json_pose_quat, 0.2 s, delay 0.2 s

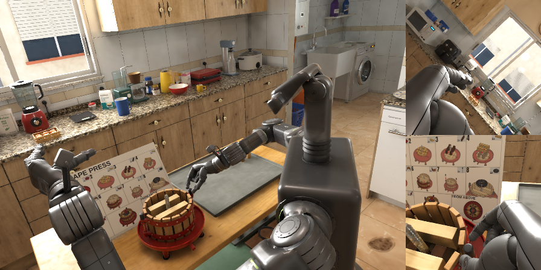R 449 -146 987, 35 58 -73, 85 -53 -1, 12, tips 15 28 124, 15 66 126, 6 43 69, -10 40 63, -22 40 57. L 543 262 1353, 36 -93 2, -92 -36 -16, 96, tips 15 12 123, 21 -106 124, 4 -106 125, -13 -107 122, -28 -104 102. Base. Camera 13 671 1622, 37 -83 -41, -93 -36 -10
{"right": {"position": [0.449, -0.146, 0.987], "rotation": [0.182, -0.813, -0.452, -0.319], "gripper": 0.012, "thumb": [0.015, 0.028, 0.124], "index": [0.015, 0.066, 0.126], "middle": [0.006, 0.043, 0.069], "ring": [-0.010, 0.040, 0.063], "little": [-0.022, 0.040, 0.057]}, "left": {"position": [0.543, 0.262, 1.353], "rotation": [0.356, 0.545, -0.442, 0.617], "gripper": 0.096, "thumb": [0.015, 0.012, 0.123], "index": [0.021, -0.106, 0.124], "middle": [0.004, -0.106, 0.125], "ring": [-0.013, -0.107, 0.122], "little": [-0.028, -0.104, 0.102]}, "base": [0.000, 0.000, 0.000]}

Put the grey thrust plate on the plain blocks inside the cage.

{"right": {"position": [0.449, -0.145, 1.017], "middle": [0.006, 0.043, 0.072], "ring": [-0.010, 0.040, 0.066], "little": [-0.022, 0.040, 0.058]}}
